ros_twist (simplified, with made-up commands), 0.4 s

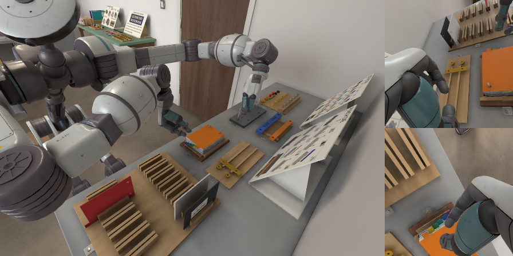R 568 260 99, 72 38 -58, -60 -7 -80, 4, tips 21 41 153, 24 76 155, 9 54 93. L 713 488 161, 0 0 -100, -38 93 0, 12, tips 24 -35 133, 26 -81 135, 8 -54 93. Base. Camera 948 -196 584, -47 63 -62, 77 64 6

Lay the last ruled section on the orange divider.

right_twist: {linear: {x: 0.034, y: -0.093, z: 0.076}, angular: {x: 0.18, y: 0.64, z: -0.15}}
right_gripper: {position: 0.004}
right_thumb: {thumb_x: 0.000, thumb_y: 0.000, thumb_z: 0.000}
right_index: {index_x: 0.000, index_y: 0.000, index_z: 0.000}
right_middle: {middle_x: 0.000, middle_y: 0.000, middle_z: 0.000}
left_twist: {linear: {x: 0.000, y: 0.000, z: 0.000}, angular: {x: 0.00, y: 0.00, z: 0.00}}
left_gripper: {position: 0.012}
left_thumb: {thumb_x: 0.000, thumb_y: 0.000, thumb_z: 0.000}
left_index: {index_x: 0.000, index_y: 0.000, index_z: 0.000}
left_middle: {middle_x: 0.000, middle_y: 0.000, middle_z: 0.000}
cmd_vel: {linear: {x: 0.000, y: 0.000}, angular: {z: 0.000}}
